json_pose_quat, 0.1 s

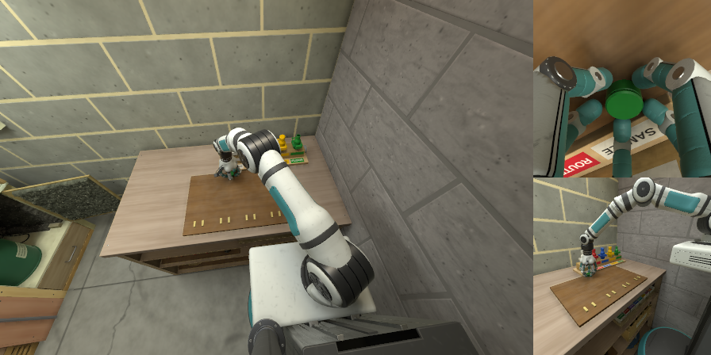R 667 312 30, 5 0 -100, 100 2 5, 40, tips 0 -28 146, 27 -9 146, 17 22 147, -16 23 146, -26 -8 146. Base. Head -7 54. Camera 16 180 876, 58 -7 -81, -12 -99 0
{"arm": {"position": [0.667, 0.312, 0.030], "rotation": [0.021, 0.701, 0.713, 0.018], "gripper": 0.040, "thumb": [0.000, -0.028, 0.146], "index": [0.027, -0.009, 0.146], "middle": [0.017, 0.022, 0.147], "ring": [-0.016, 0.023, 0.146], "little": [-0.026, -0.008, 0.146]}, "base": [0.000, 0.000, 0.000], "head": [-0.120, 0.948]}

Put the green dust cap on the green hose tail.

{"arm": {"gripper": 0.034, "thumb": [0.000, -0.024, 0.146], "index": [0.023, -0.008, 0.146], "middle": [0.014, 0.019, 0.147], "ring": [-0.015, 0.020, 0.146], "little": [-0.023, -0.007, 0.146]}}
